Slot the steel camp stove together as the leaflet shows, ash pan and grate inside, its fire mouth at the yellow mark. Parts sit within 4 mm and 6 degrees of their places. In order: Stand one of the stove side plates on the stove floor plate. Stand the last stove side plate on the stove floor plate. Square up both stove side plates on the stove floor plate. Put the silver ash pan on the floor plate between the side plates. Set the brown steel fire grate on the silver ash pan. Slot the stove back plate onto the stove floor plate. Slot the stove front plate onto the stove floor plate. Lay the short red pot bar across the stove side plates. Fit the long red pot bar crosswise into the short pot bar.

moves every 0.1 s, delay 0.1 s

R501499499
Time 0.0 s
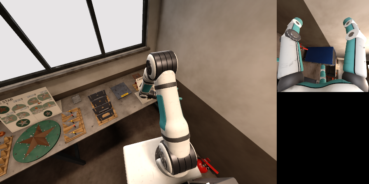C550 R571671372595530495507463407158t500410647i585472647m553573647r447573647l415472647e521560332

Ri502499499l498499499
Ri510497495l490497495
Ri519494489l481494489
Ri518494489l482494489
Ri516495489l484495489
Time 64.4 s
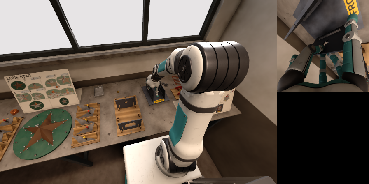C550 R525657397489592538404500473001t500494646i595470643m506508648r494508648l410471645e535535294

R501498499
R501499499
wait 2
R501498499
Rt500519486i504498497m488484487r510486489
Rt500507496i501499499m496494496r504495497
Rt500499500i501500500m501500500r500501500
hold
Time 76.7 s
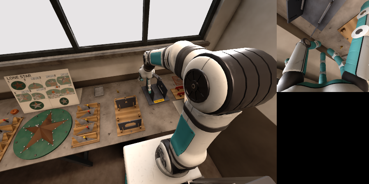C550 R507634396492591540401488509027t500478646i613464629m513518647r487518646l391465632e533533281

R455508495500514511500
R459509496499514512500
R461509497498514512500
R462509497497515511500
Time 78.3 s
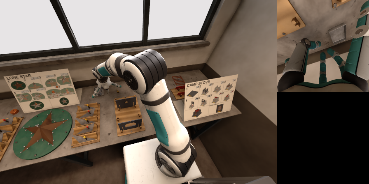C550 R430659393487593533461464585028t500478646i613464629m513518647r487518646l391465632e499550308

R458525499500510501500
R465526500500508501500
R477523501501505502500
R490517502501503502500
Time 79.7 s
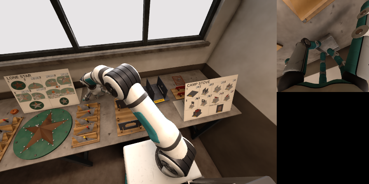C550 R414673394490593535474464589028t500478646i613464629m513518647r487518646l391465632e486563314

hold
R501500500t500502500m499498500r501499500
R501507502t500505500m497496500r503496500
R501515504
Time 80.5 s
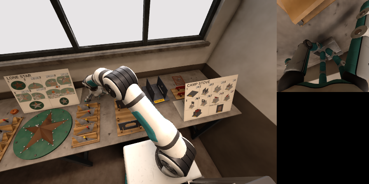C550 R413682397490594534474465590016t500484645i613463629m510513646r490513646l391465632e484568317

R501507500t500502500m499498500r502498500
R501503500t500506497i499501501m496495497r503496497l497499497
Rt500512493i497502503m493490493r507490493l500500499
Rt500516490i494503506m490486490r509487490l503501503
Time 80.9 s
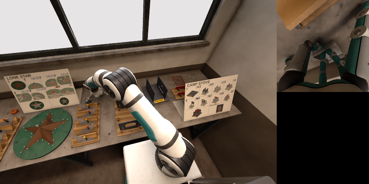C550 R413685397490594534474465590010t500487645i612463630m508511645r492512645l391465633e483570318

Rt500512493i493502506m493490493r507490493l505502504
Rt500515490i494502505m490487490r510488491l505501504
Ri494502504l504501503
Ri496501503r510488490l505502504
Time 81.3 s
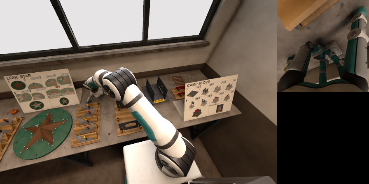C550 R413685397490594534474465590001t500493642i603467638m506507643r494507643l397466637e483570318

Ri497501502m490487489l503501502
R501497499i495501503
R501494499i497501502
R501492499i496501502
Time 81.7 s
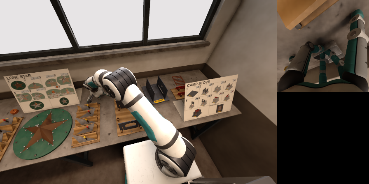C550 R413684397490594534474465590001t500493642i599468640m506507643r494507643l402468641e483570318

R501491500i496501502m489487489l498499499
R501489500
R501484499i496501502r510487489
R501482499i496502502
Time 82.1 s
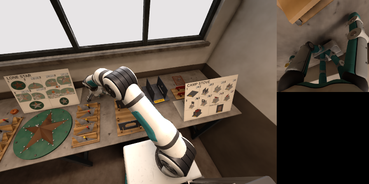C550 R413680397490594534474465590001t500493642i595469642m506507644r494508643l401468640e484568317

R501484499
R501488499t500513491i496501502m489486488r511487488
hold
R501497500501500500500
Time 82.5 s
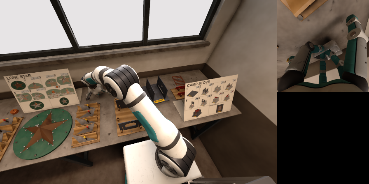C550 R413675397490594534474465590001t500493642i591470645m506507644r494508643l400467640e485566316

hold
R501498499
R503494499
R507487499
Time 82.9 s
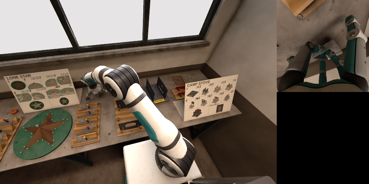C550 R413675397490593534474464590001t500493642i590471645m506507644r494508643l400467640e486565315

R517480498
R529475498501500501500
R540474498
R546476497502500500500
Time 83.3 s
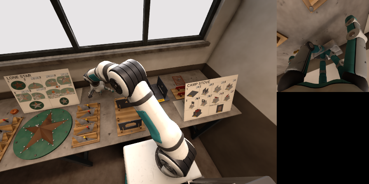C550 R425665396490593535474463589001t500493642i590471645m506507644r494508643l400467640e494556311

R548478496502500500500t500512492r511486488l501500500
R549480496
R549482497502500500500m488486487r511486487l502501501
R550483497502501501500l504502503
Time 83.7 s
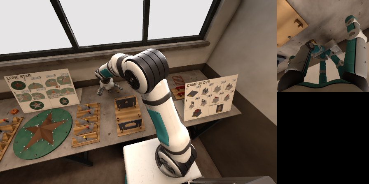C550 R446657395489592538474461588001t500493642i590471645m506507644r494508643l402468641e508545304

R550483496502501501500l505502503
R550484496503500500500
R551485497503500500500r512486487l501500500
R551486497502501501500l501500500
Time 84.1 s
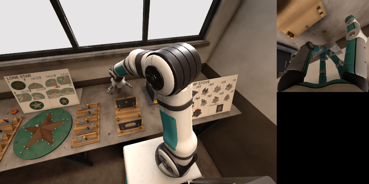C550 R468650393488590541474457587001t500493642i590471645m506507644r494508643l407470643e520537295

R551486497503501501500l502501501
R551487496503500500500
R551488496503500500500l503501501
R552489497
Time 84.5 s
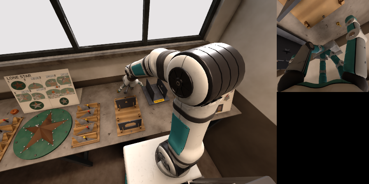C550 R490645391487589545475454585001t500493642i590471645m506507644r494508643l409470644e530533284

R552489497502501501500
R552489496503501501500
R552491496
R552492497502500500500
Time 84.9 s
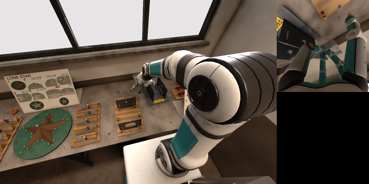C550 R513641390486587547476451584001t500493642i590471645m506507644r494508643l410471645e535532275

R552494497t500511493r512485486l501500501
R553496497502500500500
R549501497
R541508497
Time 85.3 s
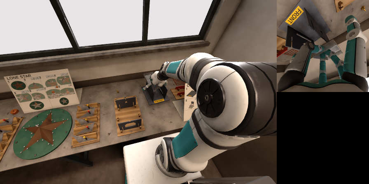C550 R535640388485586549477448582001t500493642i590471645m506507644r494507643l411471645e536532271

R529515498
R515522499
R506526500
R502529499
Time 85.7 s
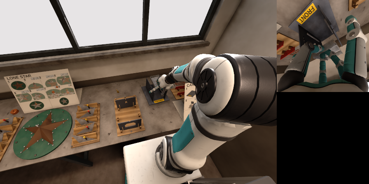C550 R543649388485586549476449583001t500493642i590471645m506507644r494507643l411471645e538532278

R500529499
R500528499
R501526499501500500500
R501521499
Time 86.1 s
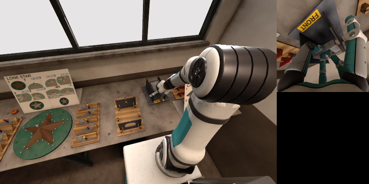C550 R543662387485586549476449582001t500493642i590471645m506507644r494507643l411471645e540534288

R500513499
R500504499
hold
hold
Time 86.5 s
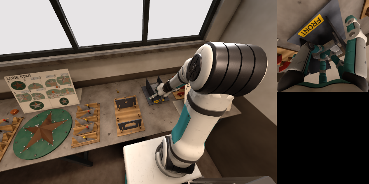C550 R543666387486586549476448582001t500493642i590471645m506507644r494507643l411471645e540535291

hold
hold
R499498499
hold
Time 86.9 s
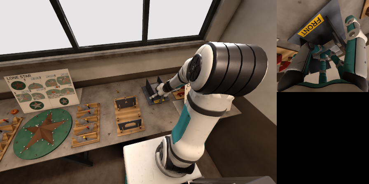C550 R543666387486586550476448582001t500493642i590471645m506507644r494507643l411471645e540535291

Rt501511493m488485486r513485485
hold
hold
R501502500
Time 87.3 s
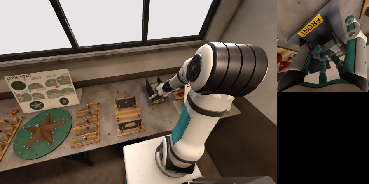C550 R543666387486586550476448582001t500493642i590471645m506507644r494507643l411471645e540535291

R501506501500501500500
R500508501
R500510500t501510494
R501512499
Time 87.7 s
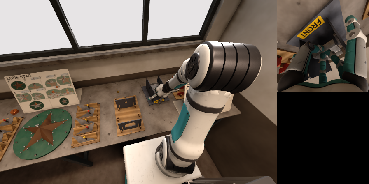C550 R543670388486586549477449583001t500493642i590471645m506507644r494507643l411471645e541536295

R501512499
R500512499
R500512499
R501510499
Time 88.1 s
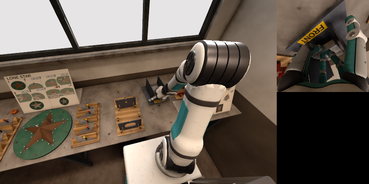C550 R542676388486586549477449583001t500493642i590471645m506507644r494507643l411471645e542538301

R501507499
R501505499
R500504499
R500503500
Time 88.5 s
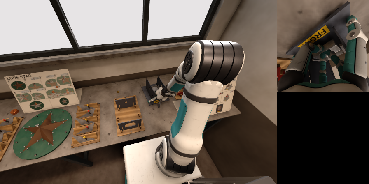C550 R543679388486586549477449583001t500493642i591472645m506507644r494507643l410473645e542539303

hold
hold
Rt501509495i499498500m489488489r511486488l501498500
Rt500504498i499499500m495495496r505494495l500499500
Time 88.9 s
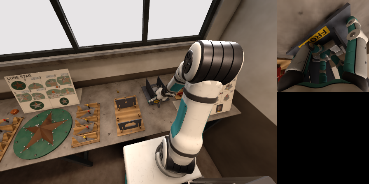C550 R543679388486586549477449583001t500492642i591473645m506507644r494507643l410474645e542539303

Rt500499500i500499500m501500500r500501500l500499500
Ri500499500l500499500
Rt500499500i500499500m500500499r500500499l500499500
Rt500499500m500500499r500500499
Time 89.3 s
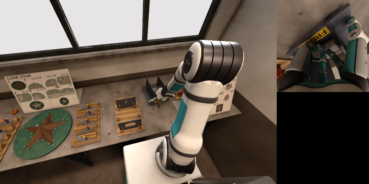C550 R543679388486586549477449583006t500490643i591474645m507509645r493509644l410474645e542539303

Rt500498499m501501499r499501499
hold
hold
Rl501498500
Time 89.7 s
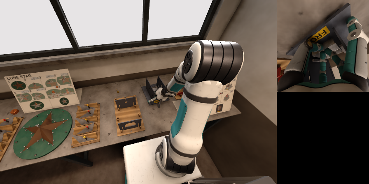C550 R543679388486586549477449583008t500489642i591474644m508510644r492510643l409474645e542539303

Ri499498501
R501497499r500499500
R502491497
R502484494
R503478491t500498502i507497496m501502501r499502501l492497496
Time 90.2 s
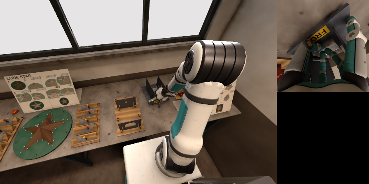C550 R543676386486586549477449583008t500489642i590472645m508510644r492510643l410473645e542537298

R503477490t500496503i515495490m502504502r498504502l485494491
R503477491t500495504i516494490m502504502r498504503l485494490
R503481493t500495503i515494489m502504502r498504503l488495491
R503486494i510496492l490496492
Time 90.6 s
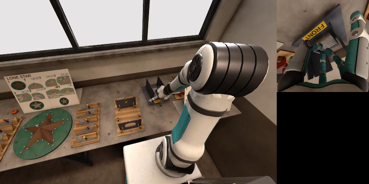C550 R544667383486586550477448582015t500485645i602468638m510513645r490513645l398468638e540534290

R502492496
Rt500499500i503499497l495498496
R500499500t500499500
hold
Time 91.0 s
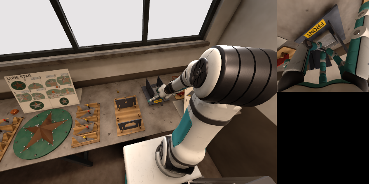C550 R544664382486586550477448583020t500482647i612464630m511515646r489515647l388464630e540533285

Ri503499497
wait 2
Ri502499498
R501501499
hold
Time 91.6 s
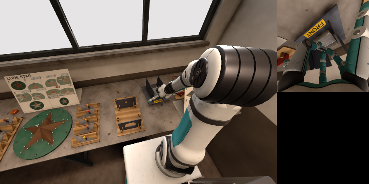C550 R544664382486586550477448583021t500481647i612464630m511515646r489515647l387464629e540533285

hold
hold
R501493498499502500500t500497500m502503500r498503500
R502487497499504500500t500496500m503504500r497504500
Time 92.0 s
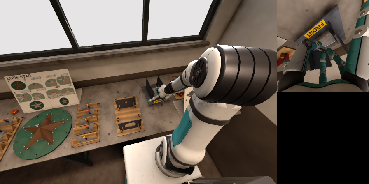C550 R544664381486586549477449583021t500481647i613463629m511515646r489515647l387464629e539533284

R504483498499505499500
R504482498499507499500
R504482500499508500500
R505482502498508500500
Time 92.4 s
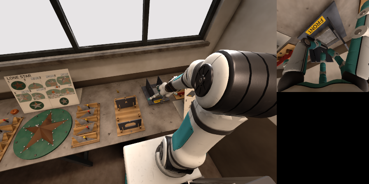C550 R546656381492587549485450585029t500477647i613463629m513519646r487518647l387464629e538532276

R507481505498508500500
R507481506498509499500
R508480509498511499500
R509480511498513500500
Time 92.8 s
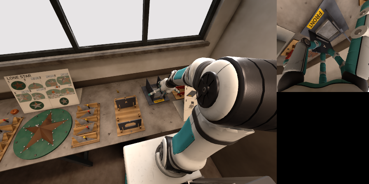C550 R549648383499588547496453588030t500477647i613463629m514519646r486519647l387463629e537532273

R511480514498515501500
R512480517498517502500
R512481519499518503500
R511484519499518503500
